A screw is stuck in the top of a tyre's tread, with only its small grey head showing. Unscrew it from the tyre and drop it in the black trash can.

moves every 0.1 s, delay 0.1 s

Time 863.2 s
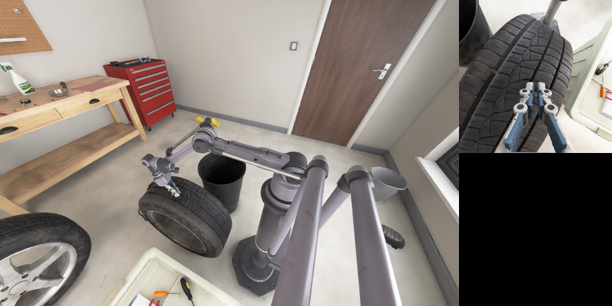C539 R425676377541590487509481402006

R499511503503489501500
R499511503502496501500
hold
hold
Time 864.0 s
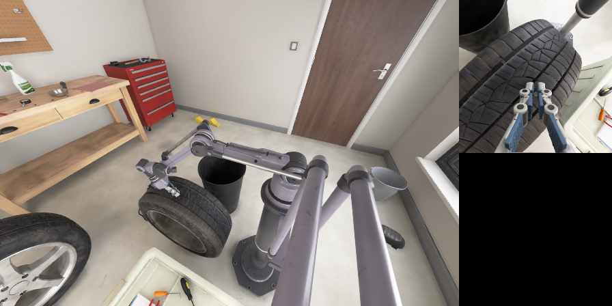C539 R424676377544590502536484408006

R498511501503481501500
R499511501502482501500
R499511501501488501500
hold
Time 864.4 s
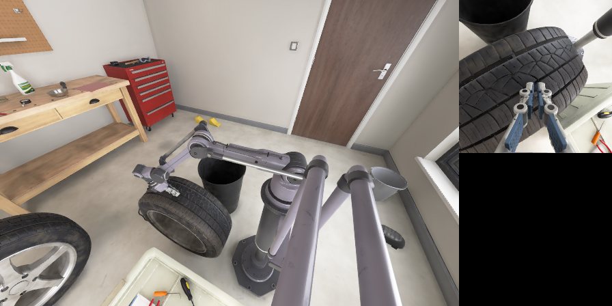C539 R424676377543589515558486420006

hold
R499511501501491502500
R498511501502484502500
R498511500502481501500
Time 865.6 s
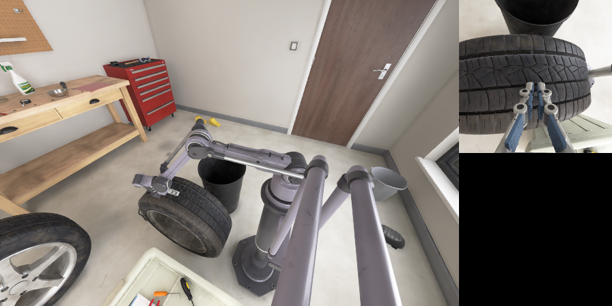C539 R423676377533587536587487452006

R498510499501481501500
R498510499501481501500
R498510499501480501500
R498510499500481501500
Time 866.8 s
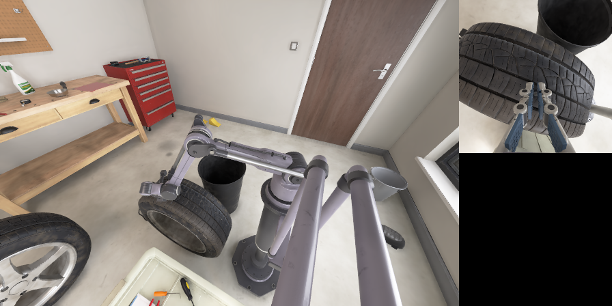C539 R423676377514585551599487495006

R498511498500481500500
R498511498500481500500
R498510498499482500500
R499510499498488500500
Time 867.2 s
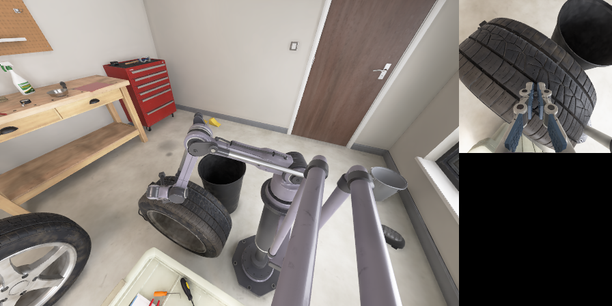C539 R422676376498583556596485525006

R499510499
hold
hold
R499506499498499501510
R500502499498499501507
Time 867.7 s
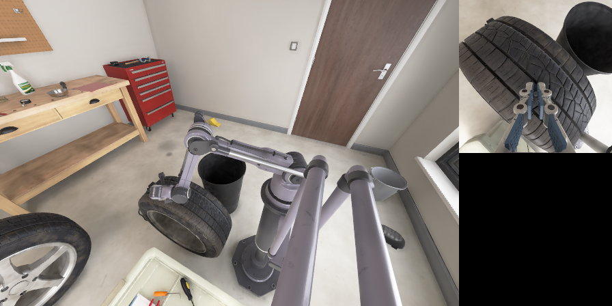C539 R422676376495583556594485531006

R500499499
R500495500499501500500
R500493500499506501500
R501494501499513501500
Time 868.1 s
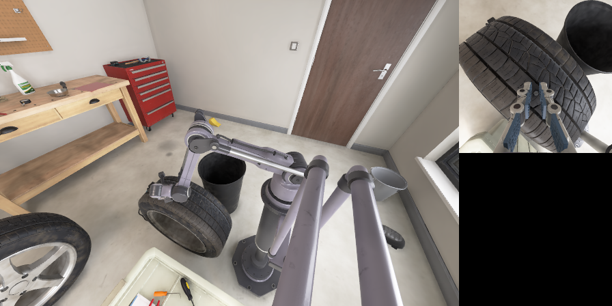C539 R422675376495584554594486530013

R502497501498520501500
R501500502497527501500
R501500502497531501500
R502500502497533501500
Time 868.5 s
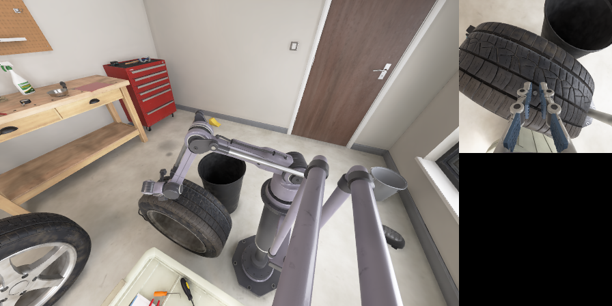C539 R423673377512586550599488497013

R502501501497534501500
R502501501497535501500
R503500501497534502500
R503500501496534502500
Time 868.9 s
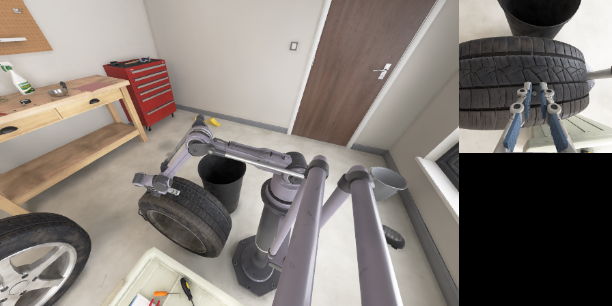C539 R424673377533588534585488448013

R502501500496534502500
R502501500497534501500
R502501500497534501500
R502501500497535502500
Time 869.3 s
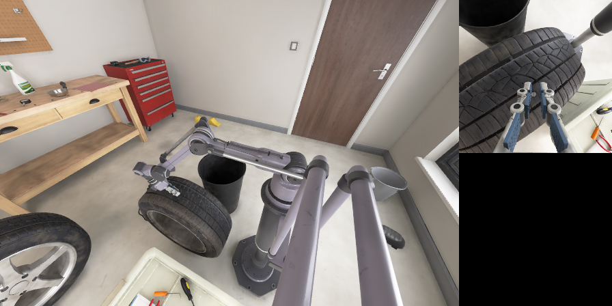C539 R425674377543590509548486413013

R501500499497535502500
R501500499496534502500
R502500499496534502500
R502500499497535502500
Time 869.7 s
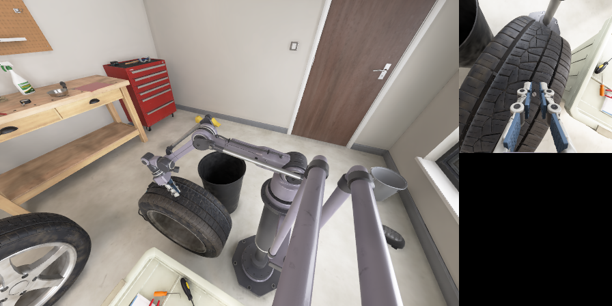C539 R426674377538591482498482402013

R501500498497534501500
R500501498496534501500
R500500499496535502500
R501500499497535502500
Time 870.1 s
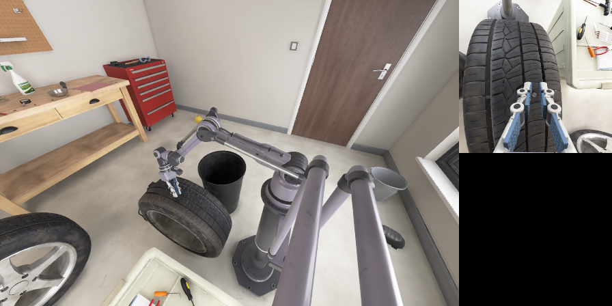C539 R426674376521590462449477417014

R500500499497534502500
R500500499496534502500
R500500499496534501500
R500499499497533501500
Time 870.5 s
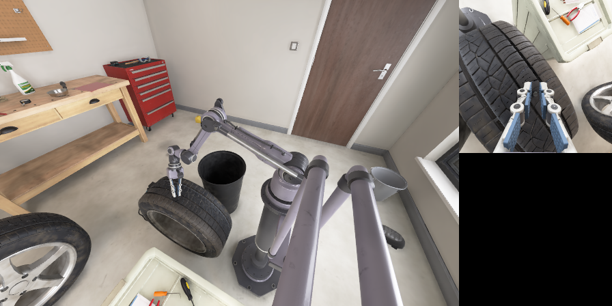C539 R426674376496588452415471455013

R500500500497531501500
R500500499497527501500
R499501499498520501500
R500502500499513501500
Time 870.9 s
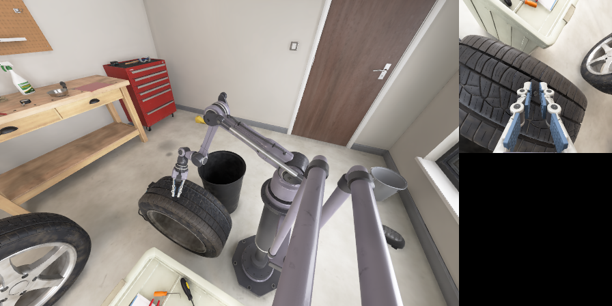C539 R426674375474586455405469497013

R500503501500506500500
R500503500
R499502500500500500500
hold
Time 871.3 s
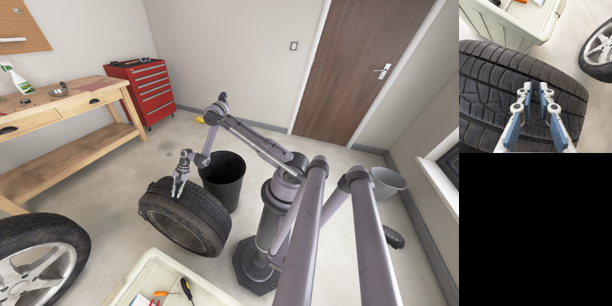C539 R426675375470585458405469505013

hold
hold
R500500501500501500496
R499500501
R500500499500501500500
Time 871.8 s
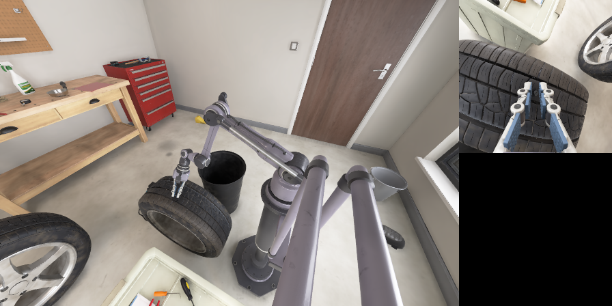C539 R425675375469585458405469506012

R501501498
hold
hold
hold
R499500501
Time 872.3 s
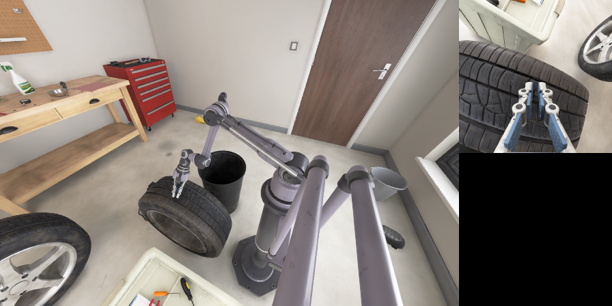C539 R426675375469585458405469507009

R498499501
R499500500
R501501498
hold
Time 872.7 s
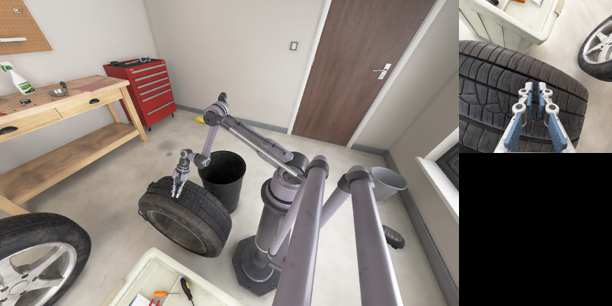C539 R425675375469585458405469507009

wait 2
R500499501
R499499502
R500500501
R501501499
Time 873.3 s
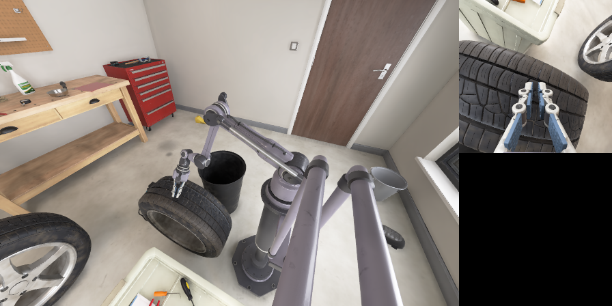C539 R425675375469585458405469507009

hold
hold
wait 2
R500501500
R500502500
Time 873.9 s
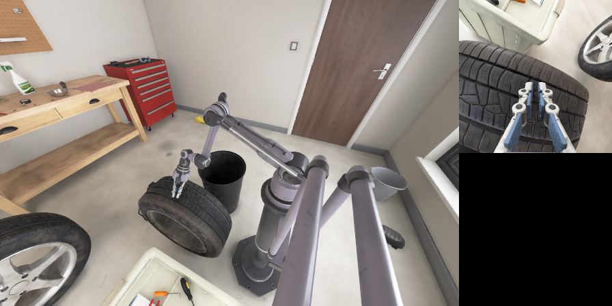C539 R426675375469585458405469507009

R500502500
R500502500
R501503501
R501504501
R501505501
